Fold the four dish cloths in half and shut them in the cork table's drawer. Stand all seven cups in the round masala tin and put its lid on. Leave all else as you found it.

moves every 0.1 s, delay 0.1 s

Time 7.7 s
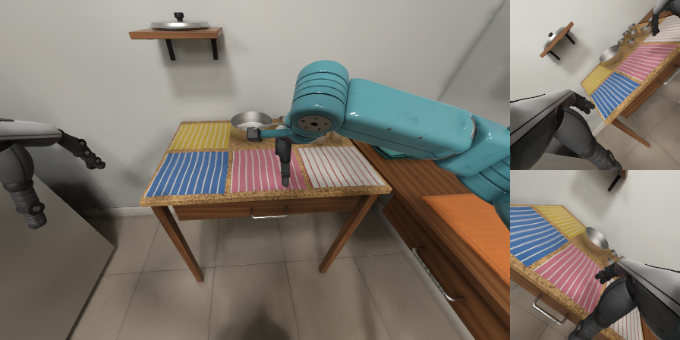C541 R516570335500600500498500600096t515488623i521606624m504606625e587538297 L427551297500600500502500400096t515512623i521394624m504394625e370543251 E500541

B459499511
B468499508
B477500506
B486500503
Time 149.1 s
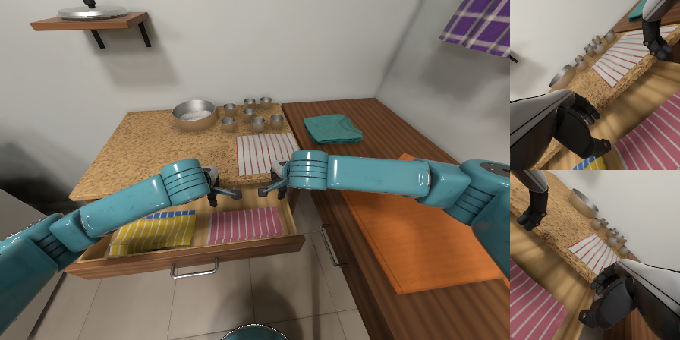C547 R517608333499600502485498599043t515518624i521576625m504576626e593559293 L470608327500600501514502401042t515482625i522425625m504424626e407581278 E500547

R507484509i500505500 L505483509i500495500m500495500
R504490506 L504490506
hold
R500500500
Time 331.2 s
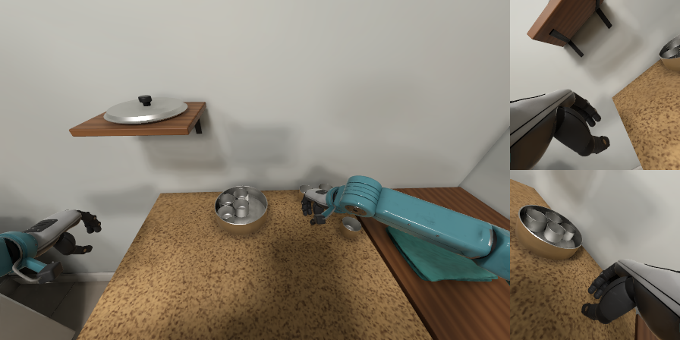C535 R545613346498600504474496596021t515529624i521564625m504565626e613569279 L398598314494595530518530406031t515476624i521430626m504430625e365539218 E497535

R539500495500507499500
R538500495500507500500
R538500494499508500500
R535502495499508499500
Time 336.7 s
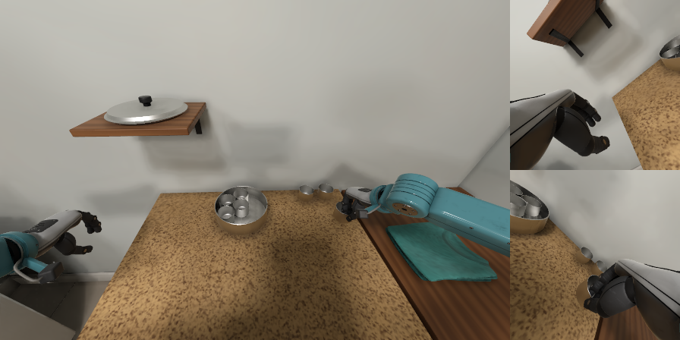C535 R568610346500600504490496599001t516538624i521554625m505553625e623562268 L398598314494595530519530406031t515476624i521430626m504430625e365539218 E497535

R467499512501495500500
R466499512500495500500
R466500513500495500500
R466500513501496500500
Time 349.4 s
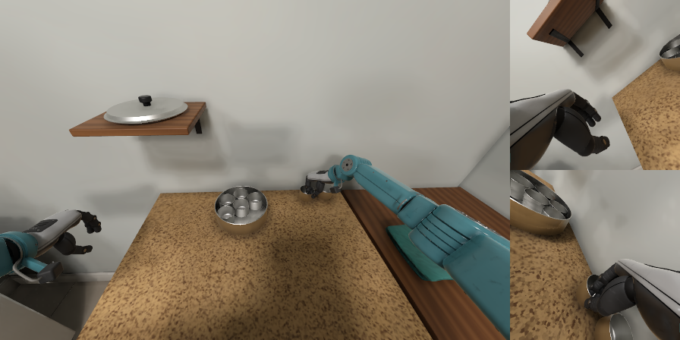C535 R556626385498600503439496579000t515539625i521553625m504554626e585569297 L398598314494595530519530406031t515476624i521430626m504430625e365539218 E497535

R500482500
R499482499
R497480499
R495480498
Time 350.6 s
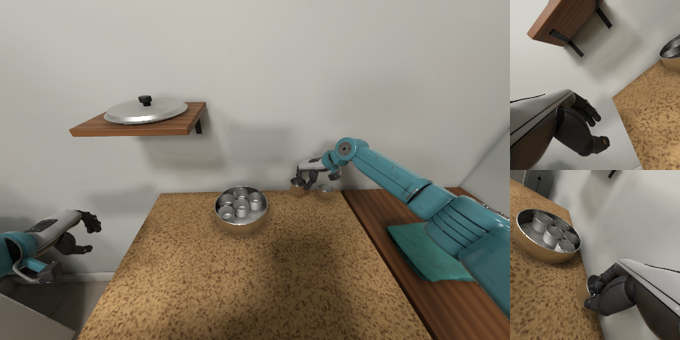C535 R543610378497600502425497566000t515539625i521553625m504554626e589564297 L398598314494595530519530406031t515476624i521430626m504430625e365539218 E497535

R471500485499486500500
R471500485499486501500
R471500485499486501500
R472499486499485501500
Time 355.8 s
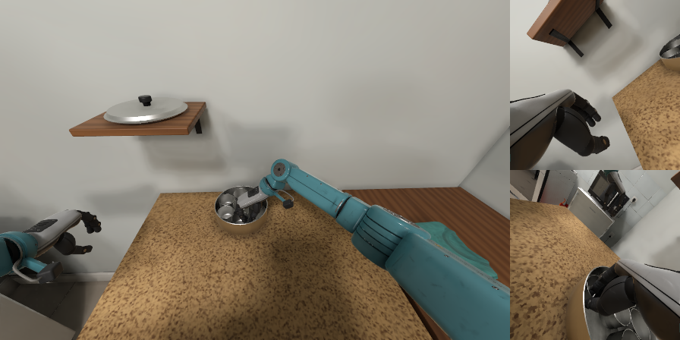C535 R492625352494600497400494495000t515539625i521554625m504553626e560572300 L398598314494595530519530406031t515476624i521430626m504430625e365539218 E497535

Rt500501500i500499500m500499500
Rt500499500i500501500m500501500
Rt500499500i500501500m500502500
Rt500498499i500502499m500503499
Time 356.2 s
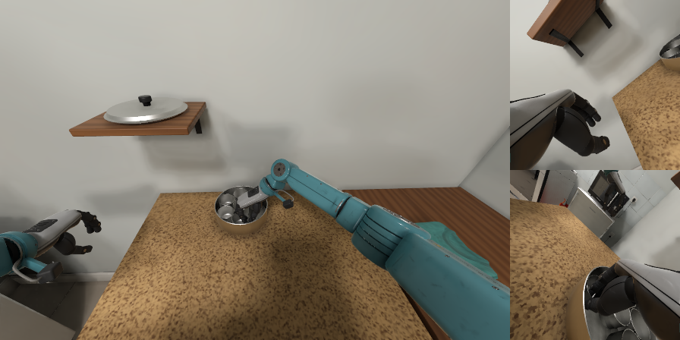C535 R492625352494600497400494495002t515537625i521555626m504554626e560572300 L398598314494595530519530406031t515476624i521430626m504430625e365539218 E497535

Rt500498500i500503500m500503500
Rt500494500i500507500m500506500
Rt500495500i500506500m500505500
Ri500503500
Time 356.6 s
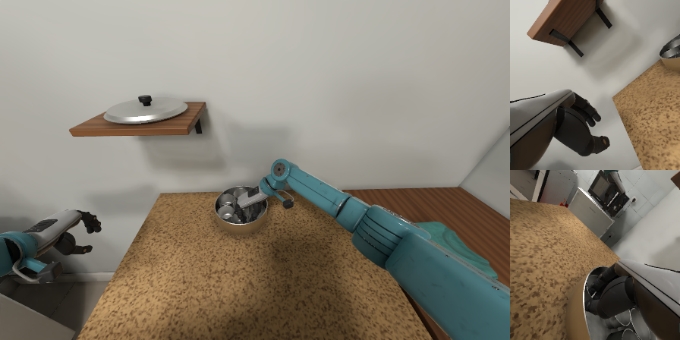C535 R493625352494600497400494495010t515534625i521560626m504559626e560572300 L398598314494595530519530406031t515476624i521430626m504430625e365539218 E497535

Rt501499500
hold
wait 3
R500489500
R501479500
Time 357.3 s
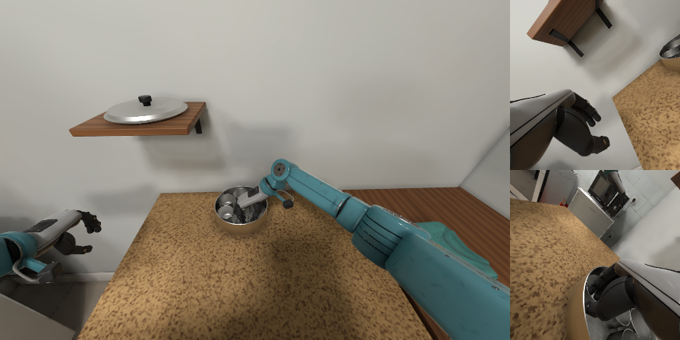C535 R493625352494600497400494495015t515532625i521561626m504562625e560572300 L398598314494595530519530406031t515476624i521430626m504430625e365539218 E497535

R503476501
R506480502500501500500
R512485505500507500500
R518491508500513500500i500501500
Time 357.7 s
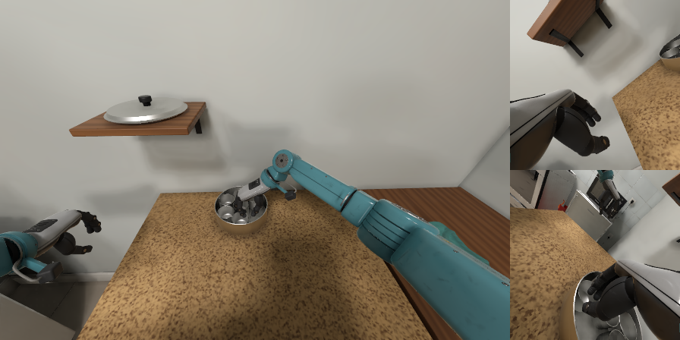C535 R494616352494600498400494496015t515532625i521561626m504562625e563569301 L398598314494595530519530406031t515476624i521430626m504430625e365539218 E497535

R524496509500515500500
R527499511500516500500m500501500e528499496
R527500511500517500500
R527500511500516499500
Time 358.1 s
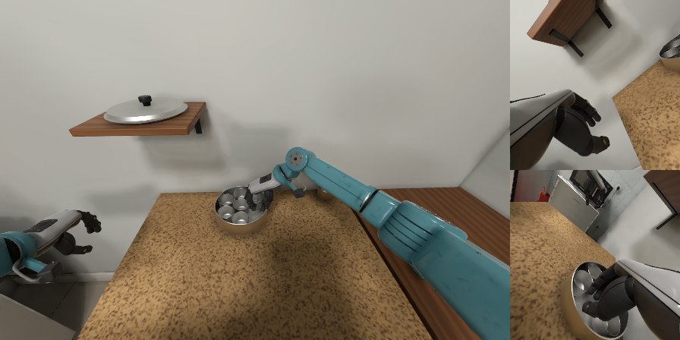C535 R503613356494600499401494516015t515532625i521562626m504562625e574569300 L398598314494595530519530406031t515476624i521430626m504430625e365539218 E497535

R527500511500516499500
R528500511500516500500t500499500
R528500511500516500500
R528500511500516500500i500501500
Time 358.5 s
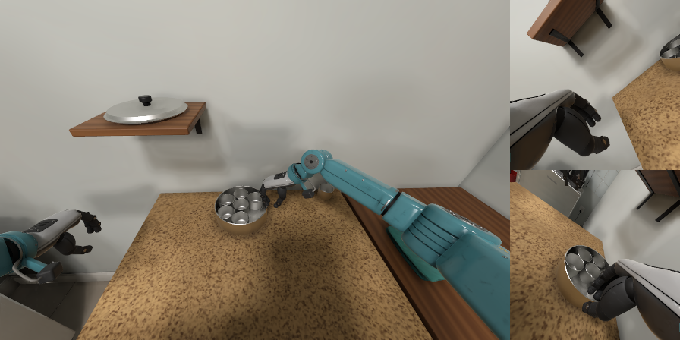C535 R515613361495600500408495540016t515532625i521562626m504563625e584569297 L398598314494595530519530406031t515476624i521430626m504430625e365539218 E497535

R527500511500516500500
R527500511500516499500
R527500512500517499500
R527500511500517500500m500501500
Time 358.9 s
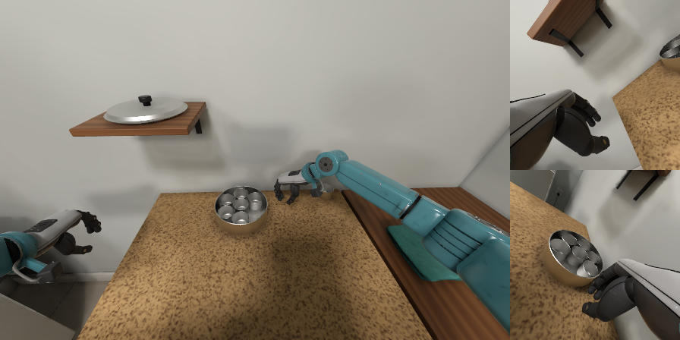C535 R528613367496600502422496563017t515531625i521563626m504563625e592569294 L398598314494595530519530406031t515476624i521430626m504430625e365539218 E497535

R527500511500516500500
R528500511500516499500t500499500i500501500
R528500511500516499500
R527500511500516499500e509495496
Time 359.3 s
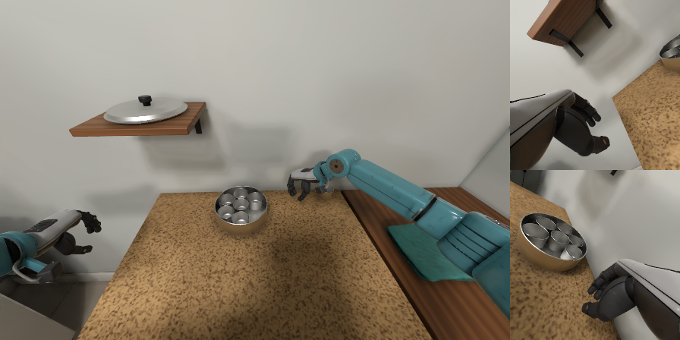C535 R538613371496600502437496578017t515531625i521563626m504563625e595569292 L398598314494595530519530406031t515476624i521430626m504430625e365539218 E497535

R527500511500516500500e508495497
R528500512500516500500m500501500
R527500512501516499500
R527500512501517499500
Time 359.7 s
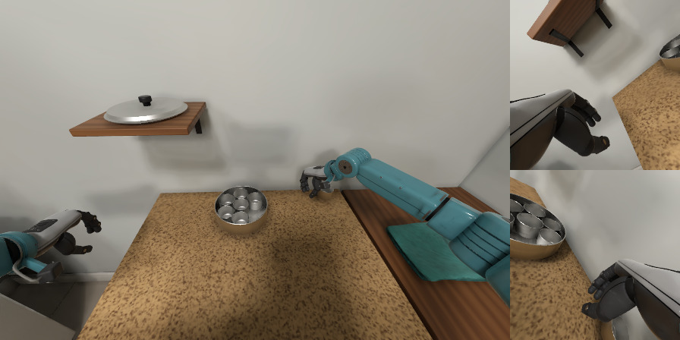C535 R550613376497600503457496590019t515530625i521564626m504564625e599567291 L398598314494595530519530406031t515476624i521430626m504430625e365539218 E497535

R527500511500517500500
R527500511500516500500t500499500i500501500
R526501510500516499500
R523503509500515499500
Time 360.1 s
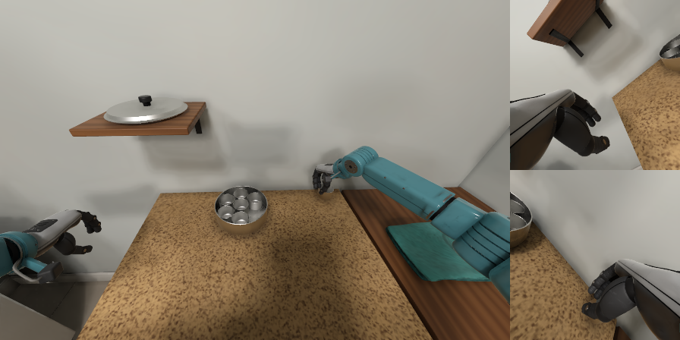C535 R561613381498600504481496598019t515530625i521564626m504564625e599567291 L398598314494595530519530406031t515476624i521430626m504430625e365539218 E497535

R519506508500509499500
R516510507
R514512506
R511513505
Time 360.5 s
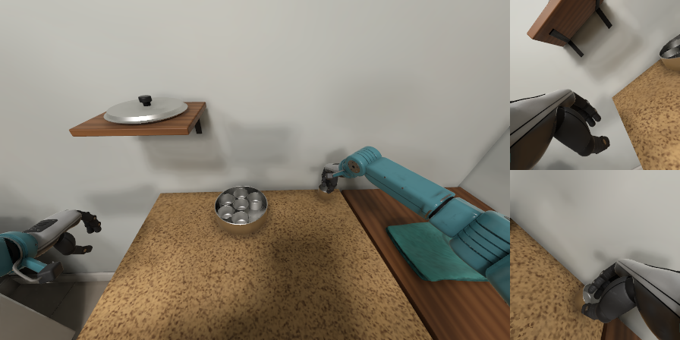C535 R570616385500600503495497600020t515529625i521565626m504564625e598567291 L398598314494595530519530406031t515476624i521430626m504430625e365539218 E497535

R506508503
hold
hold
hold
hold
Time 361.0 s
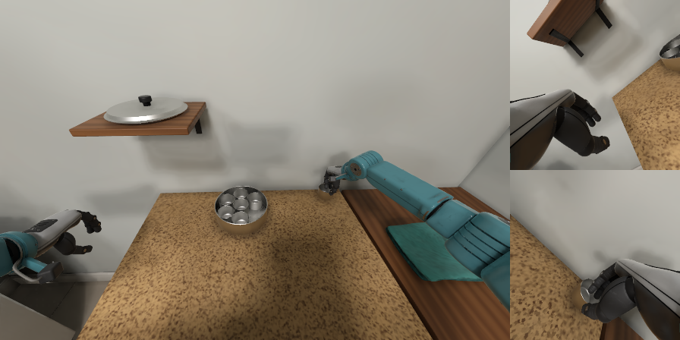C535 R573619386500600504494496600020t515529625i521565626m504564625e597568292 L398598314494595530519530406031t515476624i521430626m504430625e365539218 E497535

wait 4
R500506500
R500512501
R500516502
R500514502500501500500
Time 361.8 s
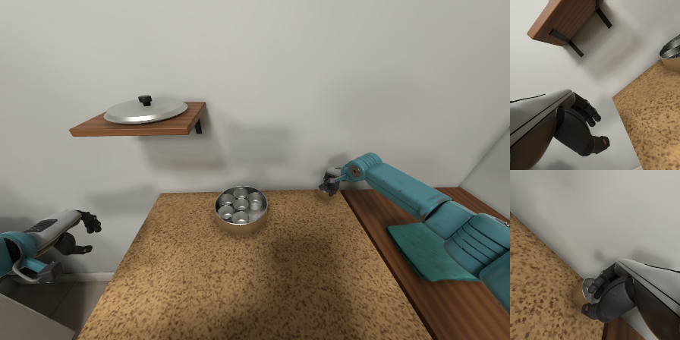C535 R573622386500600504494496600020t515529625i521565626m504564625e597569292 L398598314494595530519530406031t515476624i521430626m504430625e365539218 E497535

R500508501
R500503500
hold
Rt500504500i500496500m500497500
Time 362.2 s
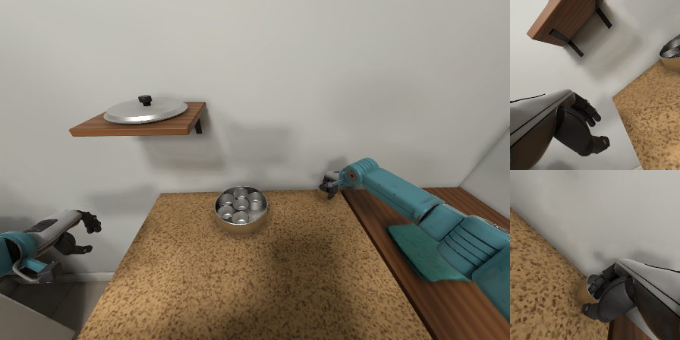C535 R573626387500600504495496600020t515529625i521565626m504564625e595570292 L398598314494595530519530406031t515476624i521430626m504430625e365539218 E497535

Rt500507500i500494500m500495500
Ri500494500m500495500
Rt500506500i500494500m500494500
Rt500506500i500494500m500494500
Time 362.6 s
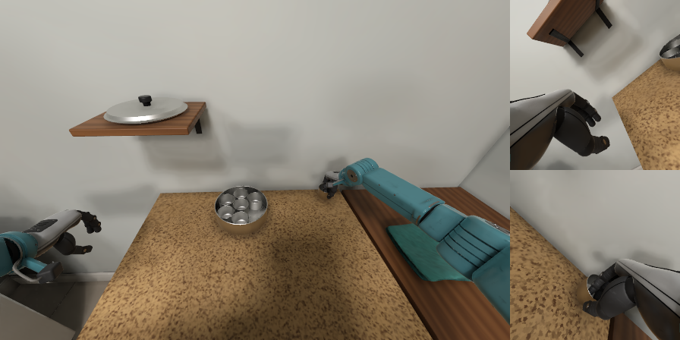C535 R573626387500600504495496600011t515534625i521560626m504560626e595570292 L398598314494595530519530406031t515476624i521430626m504430625e365539218 E497535

Rt500506500i500494500m500494500
Rt500506499i500493499m500494499
Ri500497499m500498499
Rt501511496i500494497m501498498
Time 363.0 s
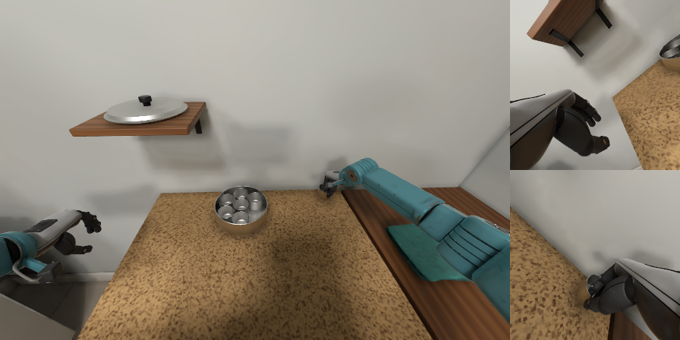C535 R573626387500600504495496600002t515538626i521555626m504555626e595570292 L398598314494595530519530406031t515476624i521430626m504430625e365539218 E497535

Rt501516494i499492496m501497497
Rm501495497
hold
Rt501513495
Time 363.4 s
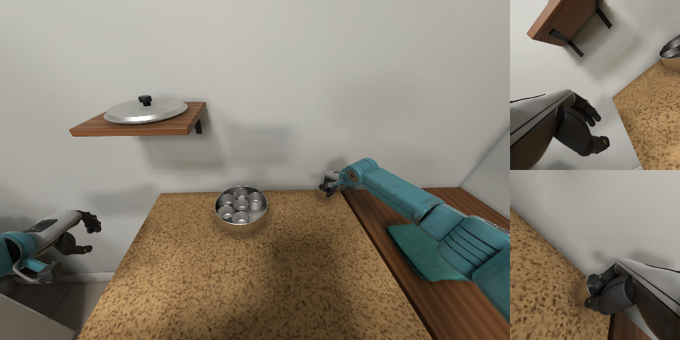C535 R573626387500600504495496600000t515540625i521554625m504556625e595570292 L398598314494595530519530406031t515476624i521430626m504430625e365539218 E497535

Ri500491497
hold
R500499500
R500493500
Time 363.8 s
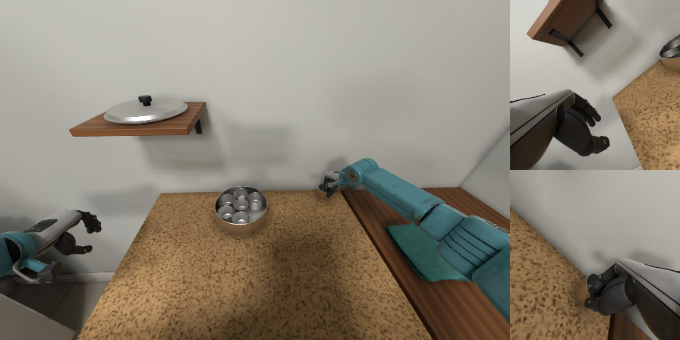C535 R573626387500600504495496600000t515540624i521554626m505556625e595570292 L398598314494595530519530406031t515476624i521430626m504430625e365539218 E497535

R500486500
R499481500
R498481500e505490501
R497481499e506490500
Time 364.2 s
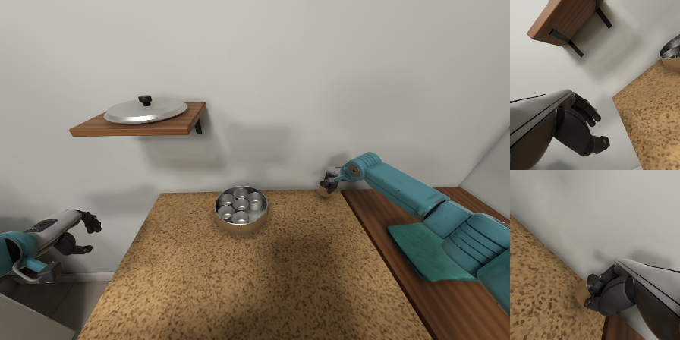C535 R573620387500600504495496600000t515540624i521554626m505556625e596569292 L398598314494595530519530406031t515476624i521430626m504430625e365539218 E497535

R496481498e505492500
R492483496e504494500
R487484495
R482489493500502500500
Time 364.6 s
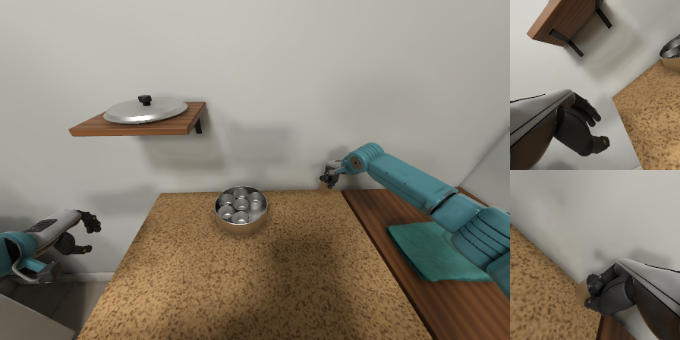C535 R570612386500600504495496600000t515540624i521554626m505556625e599565292 L398598314494595530519530406031t515476624i521430626m504430625e365539218 E497535

R477493491500504500500
R471497488500505501500
R468499487500505501500
R467500487500505500500
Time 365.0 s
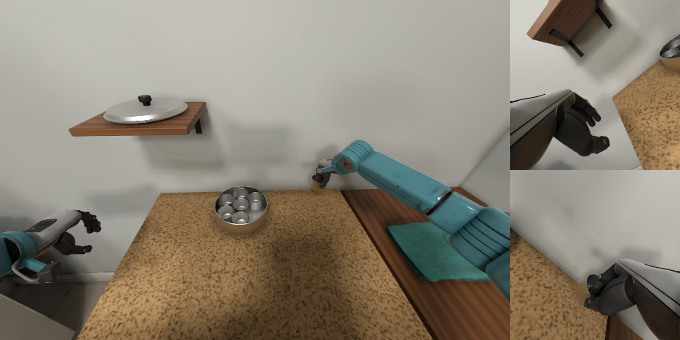C535 R560609381500600504501496600000t515540624i521554626m505556625e598565292 L398598314494595530519530406031t515476624i521430626m504430625e365539218 E497535

R467499487500505500500
R468500487500505500500
R468500486500505500500
R468500486500505500500e485502506
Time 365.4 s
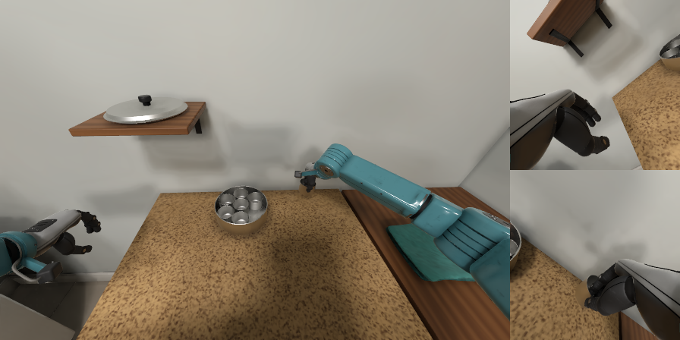C535 R546609375500600504508496600000t515540624i521554626m505555625e594567294 L398598314494595530519530406031t515476624i521430626m504430625e365539218 E497535

R468500487500505500500e484501507
R467499487500505500500t502513496e481502507
R467500487500505500500e479504507
R468499487500505500500e478503507
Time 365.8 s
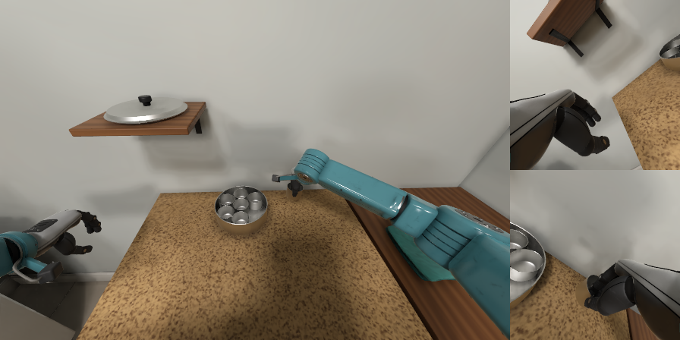C535 R532609369500600505516495599000t516540624i521554626m505555625e587569296 L398598314494595530519530406031t515476624i521430626m504430625e365539218 E497535

R468500487500505500500e477503506
R468499487500505500500
R467499487500505500500
R467500487500505500500
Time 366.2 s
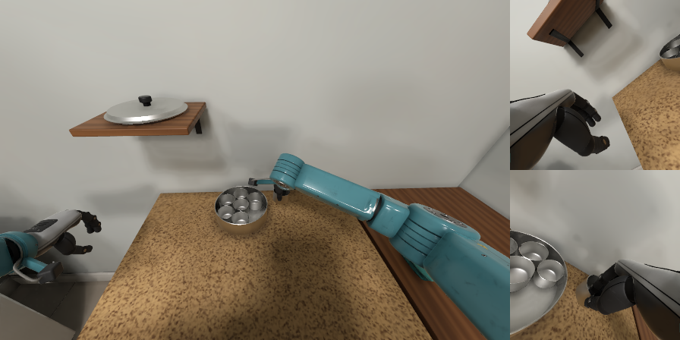C535 R519609364501600505523495597000t516541625i521554626m505555625e577570299 L398598314494595530519530406031t515476624i521430626m504430625e365539218 E497535

R468500487501505500500
R470500487501505500500
R473501488500505500500
R478502491
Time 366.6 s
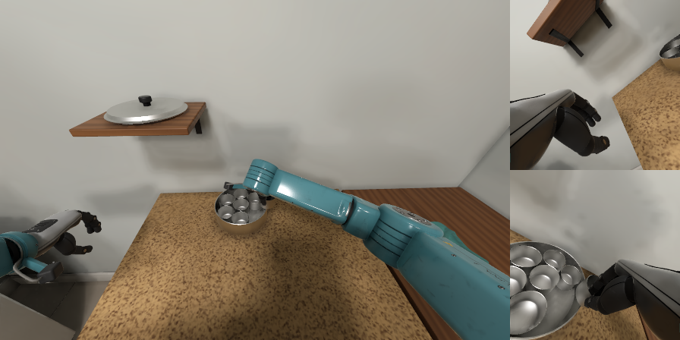C535 R505609358501600506531494595000t516541625i521554626m505555625e565572300 L398598314494595530519530406031t515476624i521430626m504430625e365539218 E497535

R482503493500501500500e485499501
R486504494
R489504496
R494503498
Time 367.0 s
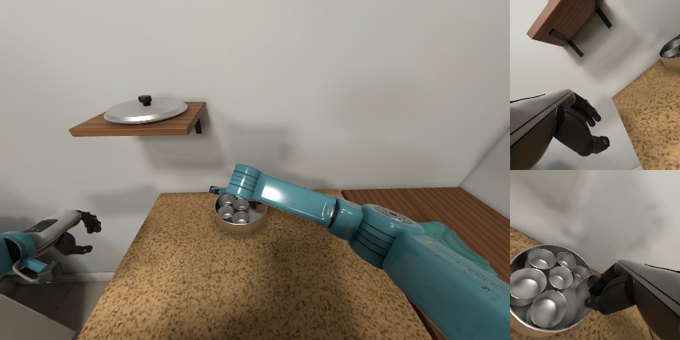C535 R498610355501600506532494594000t516541625i521554626m505555625e558572300 L398598314494595530519530406031t515476624i521430626m504430625e365539218 E497535

R498501499
hold
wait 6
R499501500501500499500
R499503500502500497500
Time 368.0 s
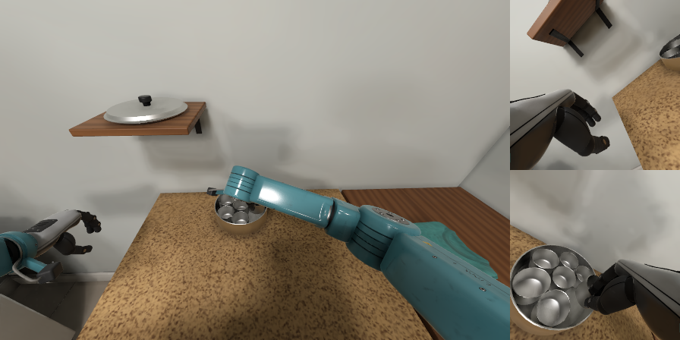C535 R497611354501600506532494594000t516541625i521554626m505555625e556572300 L398598314494595530519530406031t515476624i521430626m504430625e365539218 E497535

R499506500
R500507500
R500507500
R500507500
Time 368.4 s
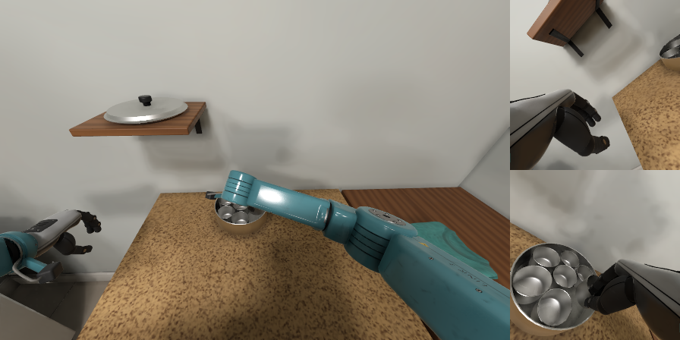C535 R497613355503600507532492594000t516541625i521554626m505555625e555573299 L398598314494595530519530406031t515476624i521430626m504430625e365539218 E497535

R500509500
R500511500
R500512500
R500512500
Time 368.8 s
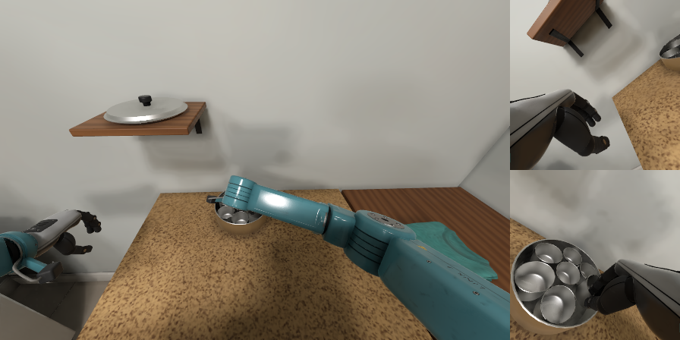C535 R497617355503600507532492594000t516541625i521554626m505555625e555575299 L398598314494595530519530406031t515476624i521430626m504430625e365539218 E497535

R500512500
R500511500
R500508500
R500506501
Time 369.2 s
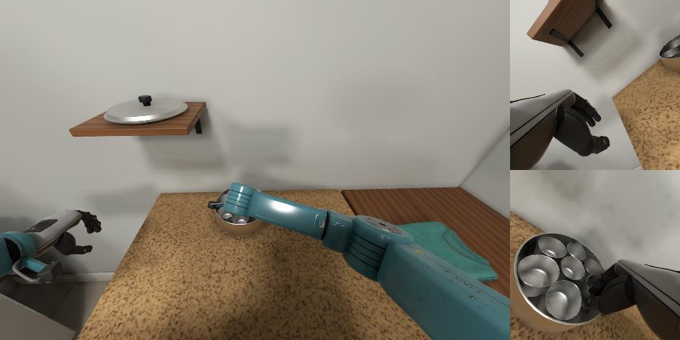C535 R497622355503600507532492594000t516541625i521554626m505555625e555577298 L398598314494595530519530406031t515476624i521430626m504430625e365539218 E497535

R501504501
R501503500
R500502500
R500502500
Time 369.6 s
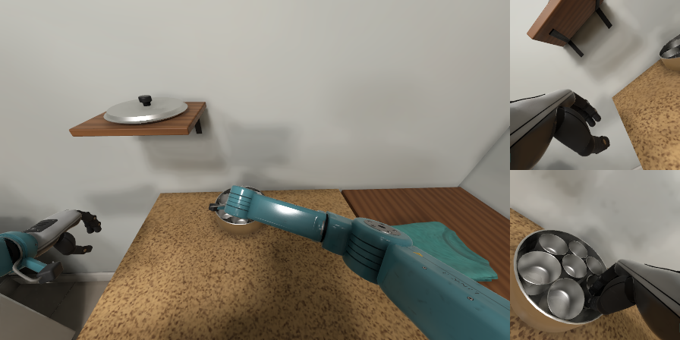C535 R497624355503600507532492594000t516541625i521554626m505555625e555578297 L398598314494595530519530406031t515476624i521430626m504430625e365539218 E497535

hold
hold
R500500500
hold
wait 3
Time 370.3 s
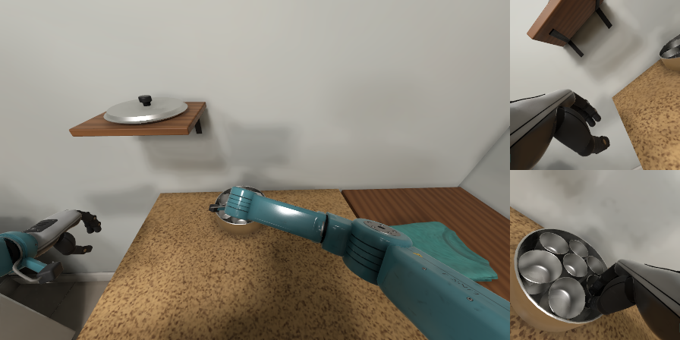C535 R497624355503600507532492594000t516541625i521554626m505555625e555578297 L398598314494595530519530406031t515476624i521430626m504430625e365539218 E497535

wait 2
R500500501t502510496i499493497m500496498
R500500502t501504499i500497499m500499500
Rt500499500i500501500m500501500
R501500501t500499500i500501500
R501500501t500498500i500502500m500502500
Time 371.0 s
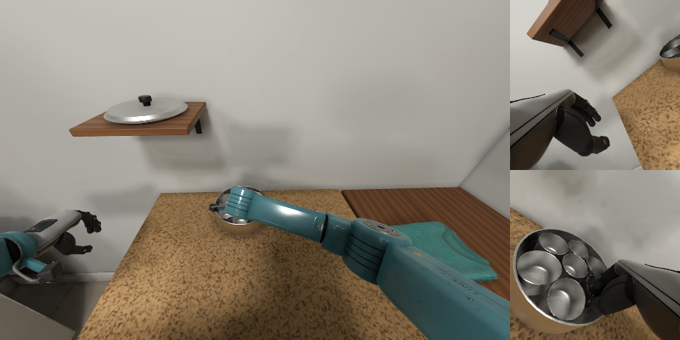C535 R497624355503600507532492594002t516539625i521555626m505556626e555578297 L398598314494595530519530406031t515476624i521430626m504430625e365539218 E497535

Rt500498500i500502500m500503500
Rt500494500i500505500m500505500
hold
Rm500501500
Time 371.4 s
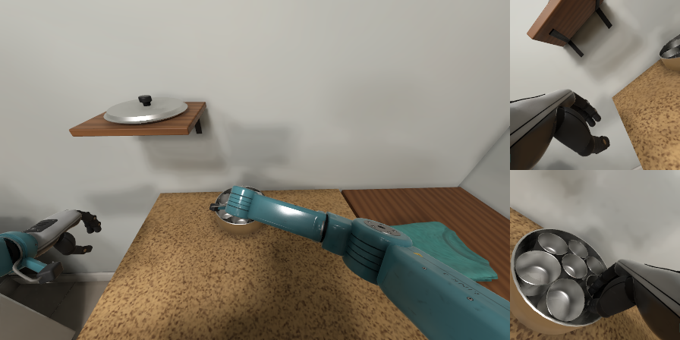C535 R498624356503600507532492594009t516535625i521559626m505560625e555578297 L398598314494595530519530406031t515476624i521430626m504430625e365539218 E497535

hold
hold
R500493500
R500485500m499500500e501491504
R500482500e502489505
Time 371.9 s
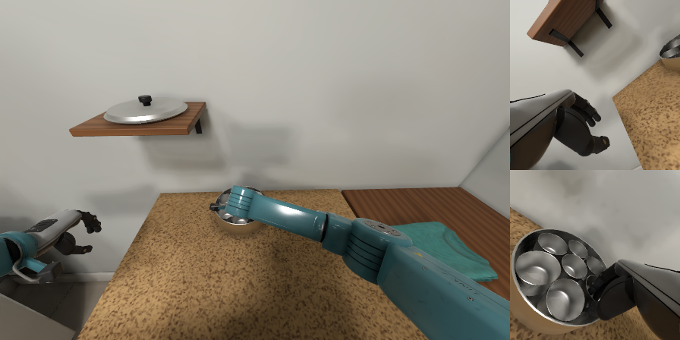C535 R498623356503600507532492594013t516532625i521561626m505560625e555577297 L398598314494595530519530406031t515476624i521430626m504430625e365539218 E497535

R500483500
R502483500t499500500
R505483499t499499500i500501500m500501500
R508485497
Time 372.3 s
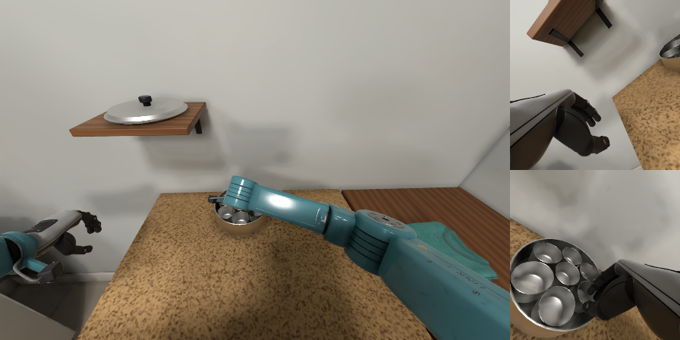C535 R498616356503600507532492594013t516532625i521561626m504560625e556574299 L398598314494595530519530406031t515476624i521430626m504430625e365539218 E497535

R511486496i500502500m500502500
R516488496
R519491495500499500500t500499500m500502500
R521494494502494500500i500501500
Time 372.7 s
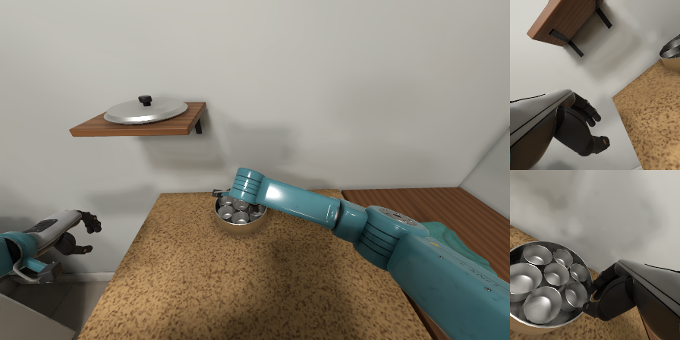C535 R503610354503600508532492594016t515532625i521562626m504562625e561572300 L398598314494595530519530406031t515476624i521430626m504430625e365539218 E497535

R523497493503488500500t500499500
R524499493504485500500t500498500i500502500m500501500e544500492
R525501492504484501500i500501500e546499489
R525501492504484501500t500498500i500502500m500502500
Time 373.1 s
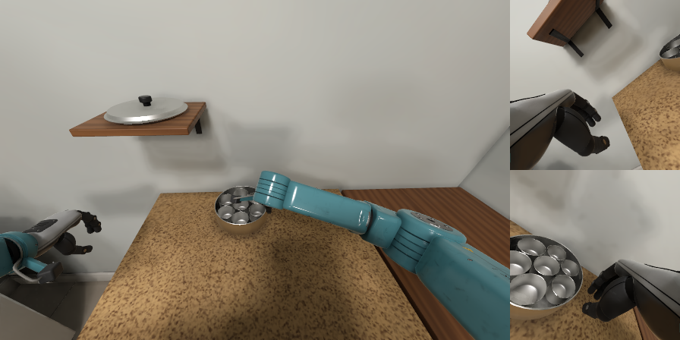C535 R513608351501599513515487598019t515530625i521564626m504564625e581573297 L398598314494595530519530406031t515476624i521430626m504430625e365539218 E497535

R525501492504484501500
R525501492504484501500t500498500i500502500m500502500
R526501492503484501500
R526501492504485500500t501498500i500502500m500502500
